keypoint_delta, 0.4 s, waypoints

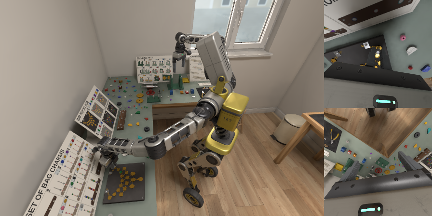R 121 463 1048, 0 100 0, -61 0 -80, 110. L -299 827 478, 0 100 -1, 43 0 90, 14. Base. Camera 877, -1 63 78, 100 1 0

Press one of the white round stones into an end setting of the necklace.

R500500500 L501501502493501488505501514 B500500500
